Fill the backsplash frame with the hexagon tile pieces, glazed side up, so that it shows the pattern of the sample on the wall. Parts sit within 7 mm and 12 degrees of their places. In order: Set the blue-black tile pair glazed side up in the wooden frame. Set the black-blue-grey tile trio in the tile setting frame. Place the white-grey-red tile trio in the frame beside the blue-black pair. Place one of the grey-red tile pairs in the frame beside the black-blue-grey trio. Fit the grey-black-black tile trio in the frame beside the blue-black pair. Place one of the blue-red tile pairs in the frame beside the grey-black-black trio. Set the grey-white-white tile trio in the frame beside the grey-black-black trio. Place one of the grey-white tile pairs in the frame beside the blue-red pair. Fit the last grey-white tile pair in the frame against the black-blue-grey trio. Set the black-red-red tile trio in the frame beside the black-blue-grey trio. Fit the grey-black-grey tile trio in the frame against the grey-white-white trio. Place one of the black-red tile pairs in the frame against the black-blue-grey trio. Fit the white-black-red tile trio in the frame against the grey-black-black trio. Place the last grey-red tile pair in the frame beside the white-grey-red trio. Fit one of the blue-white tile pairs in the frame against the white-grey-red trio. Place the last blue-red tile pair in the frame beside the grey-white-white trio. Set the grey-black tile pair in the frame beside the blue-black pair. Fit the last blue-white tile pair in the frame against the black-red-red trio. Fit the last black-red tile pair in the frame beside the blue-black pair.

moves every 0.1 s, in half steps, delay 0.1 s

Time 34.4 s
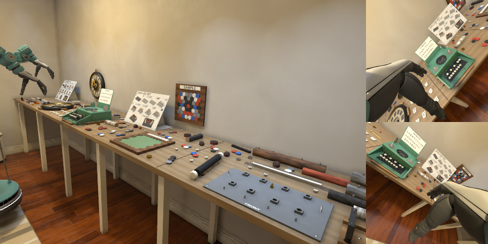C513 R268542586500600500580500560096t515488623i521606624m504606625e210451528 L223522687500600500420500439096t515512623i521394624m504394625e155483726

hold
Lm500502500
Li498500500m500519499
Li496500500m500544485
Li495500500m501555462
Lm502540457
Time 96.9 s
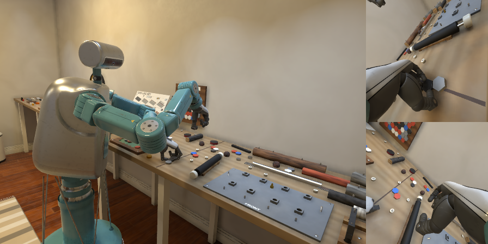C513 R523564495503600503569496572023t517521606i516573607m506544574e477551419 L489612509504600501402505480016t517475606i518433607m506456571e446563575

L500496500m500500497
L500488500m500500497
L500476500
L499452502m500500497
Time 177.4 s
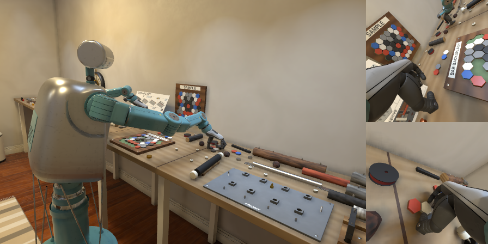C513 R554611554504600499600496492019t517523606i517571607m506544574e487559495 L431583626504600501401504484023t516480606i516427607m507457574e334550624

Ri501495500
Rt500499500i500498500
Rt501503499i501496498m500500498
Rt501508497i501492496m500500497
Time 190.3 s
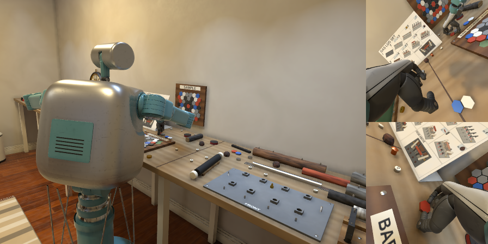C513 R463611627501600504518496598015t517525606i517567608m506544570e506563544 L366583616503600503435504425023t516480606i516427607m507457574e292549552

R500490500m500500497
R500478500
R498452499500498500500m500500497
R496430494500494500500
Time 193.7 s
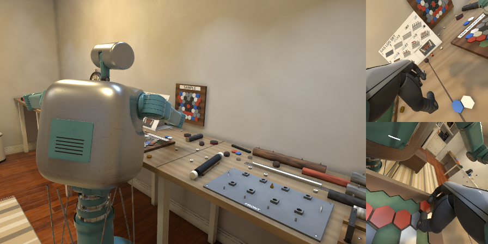C513 R408606570496600499406496465016t517525607i517567608m506545562e493565548 L366583616503600503435504425023t516480606i516427607m507457574e292549552

R500502500t500499500i500501500
Rt500498500
Rt500497500i500502500
Rt499496500i499506500m500499504
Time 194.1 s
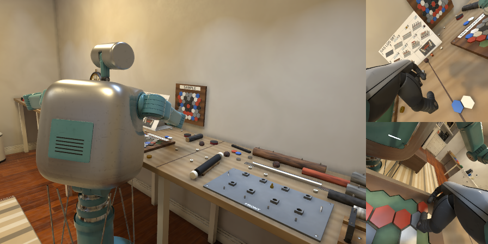C513 R408606570496600499406496465017t517524607i517568608m506545562e493566548 L366583616503600503435504425023t516480606i516427607m507457574e292549552

Rt500497500m500498507
Rm500498507
R500492500i500501500m500500506
R500480500t500500499m500501505
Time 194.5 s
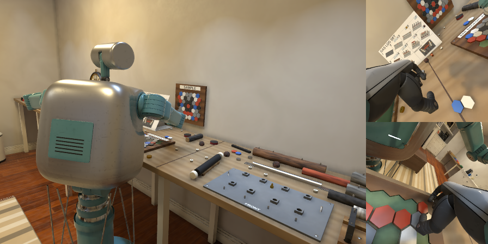C513 R408606570496600499406496465023t517520607i516573608m506542570e493566548 L366583616503600503435504425023t516480606i516427607m507457574e292549552

R507458503
R518440509
R542446519500502500500m500500501e530466501
R568464529500504500500
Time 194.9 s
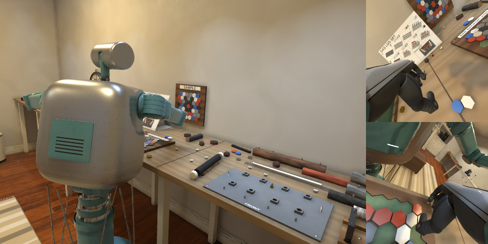C513 R411597572496600499406496465023t517520606i516573608m506544574e494562549 L366583616503600503435504425023t516480606i516427607m507457574e292549552

R596484541
R613496547498504499500
R618500549498506499500
R620500550500506500500
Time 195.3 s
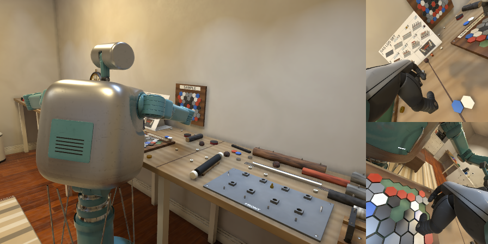C513 R432593581496600498405495468023t517520606i516573608m506543574e505558546 L366583616503600503435504425023t516480606i516427607m507457574e292549552

R622500551500506500500e539484479
R621500553e529480486
R619500552501504498500e518480492
R617502551501506498500e509482499
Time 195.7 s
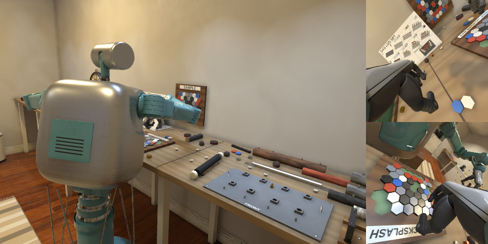C513 R458593592495600499404495472023t517520606i516573608m506543574e514556541 L366583616503600503435504425023t516480606i516427607m507457574e292549552

R605504544501506498500e500482504
R588514538
R561528526501502498500
R535542516
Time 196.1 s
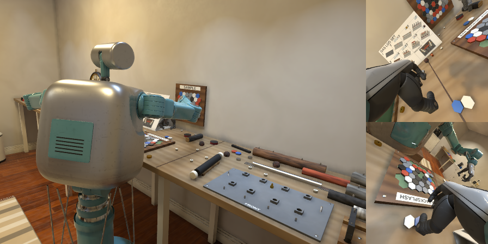C513 R479595601495600499403495475023t517520606i516573608m506543574e514553542 L366583616503600504435504425023t516480606i516427607m507457574e292549552

R516540509
R505526504
R499514502
R498506499
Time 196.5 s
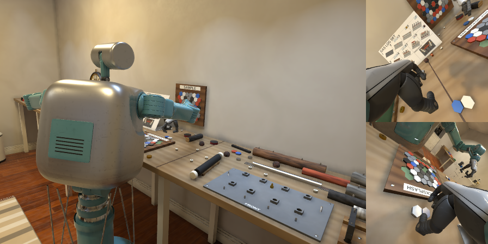C513 R482602602495600499403495475023t517520606i516573608m506543574e512554543 L366583616503600503435504425023t516480606i516427607m507457574e292549552

hold
hold
hold
R500510500500502500500
R500522500
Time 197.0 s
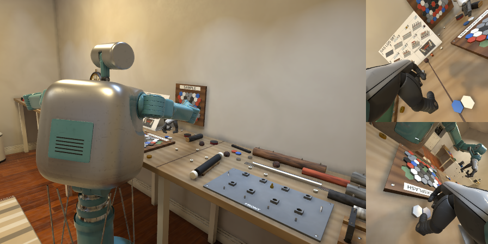C513 R482603602496600499403496476023t517520606i516573608m506543574e512555543 L366583616503600503435504425023t516480606i516427607m507457574e292549552

R501530498
R500532500
R500528500
R500520500t500503500i500497499
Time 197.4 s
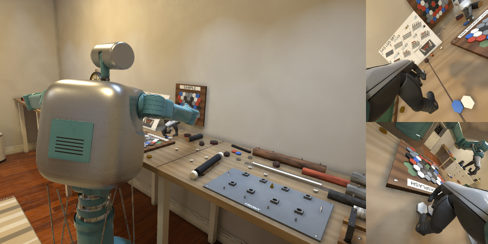C513 R482610602495600499403495476023t517520606i516573608m506543574e511558542 L366583616503600503435504425023t516480606i516427607m507457574e292549552

R500512500t501505500i501495499
R500508500i501495500
Ri500495500
Rt500502500i500495500
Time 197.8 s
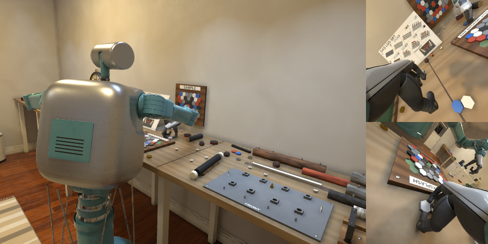C513 R482611602496600499403495477016t517525606i517569607m506543574e510559542 L366583616503600503435504425023t516480606i516427607m507457574e292549552

Rt499499500i500498499
Rt500504499i501495498m500500497
Rt500508497i501492496
R500500500t501509497m500500497
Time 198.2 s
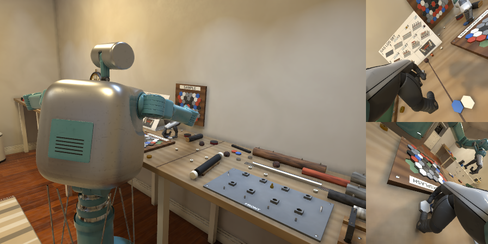C513 R482611602496600499403496476016t517525606i517567607m506543572e510559542 L366583616503600503435504425023t516480606i516427607m507457574e292549552

Rt501511496i502489496m500500497
R500498500m500500497
R500496500m500500497
R500488500m500500497
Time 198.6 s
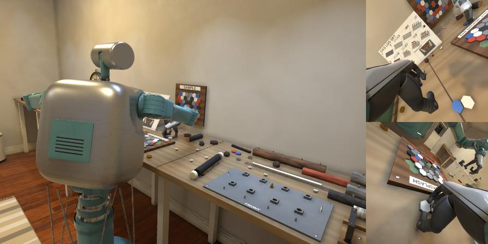C513 R482611602496600499403496476015t517525607i517567608m506543569e510559542 L366583616503600503435504425023t516480606i516427607m507457574e292549552

R498478499
R496452499m500500497
R493430495e519468497
R476430484e525472491
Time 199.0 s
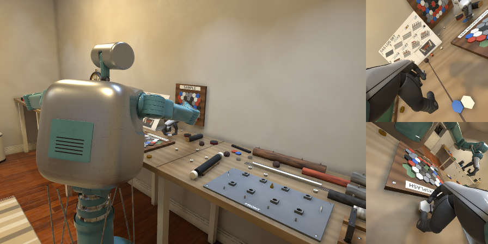C513 R481604602496600499403496476015t517525607i517567608m506544565e511557542 L366583616503600503435504425023t516480606i516427607m507457574e292549552

R456444470498498499500m500501498
R431468453498496499500
R411486438499496502500
R397498429499494502500
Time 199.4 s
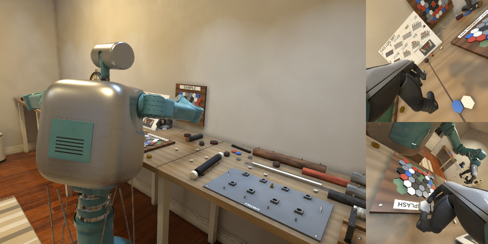C513 R470594594497600499403496475016t517525607i517567608m506544563e517554539 L366583616503600503435504425023t516480606i516427607m507457574e292549552

R393500427499494502500e506516491
R390502426499494502500e496512500
R390500424499494502500
R392500426499494502500
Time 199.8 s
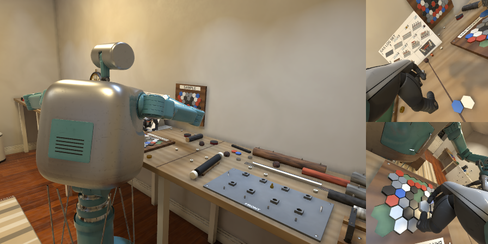C513 R448594578497600499404496471016t517525607i517567608m506545563e518557537 L366583616503600503435504425023t516480606i516427607m507457574e292549552

R393502427499494502500
R405508436
R421516445499496502500
R446532463
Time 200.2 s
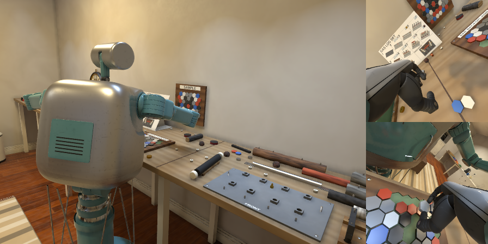C513 R426595564496600499406496467016t517525607i517567608m506545563e511561541 L366583616503600503435504425023t516480606i516427607m507457574e292549552

R470546479
R488540491e495516496
R497526497
hold
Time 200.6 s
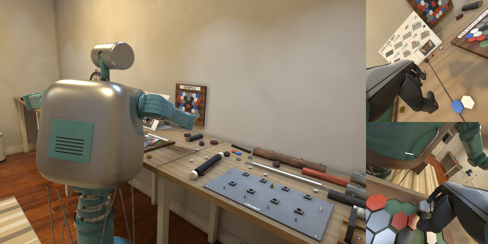C513 R420603559496600498406496466016t517525607i517567608m506545563e507565542 L366583616503600503435504425023t516480606i516427607m507457574e292549552

hold
R501500503
hold
R500500500
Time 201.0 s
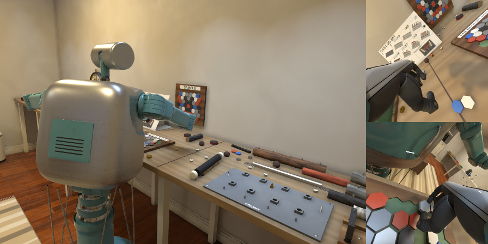C513 R420604560496600498406495466016t517525607i517567608m506545563e508566541 L366583616503600503435504425023t516480606i516427607m507457574e292549552

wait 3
R500504500
R498508499
R498512499
R500510500
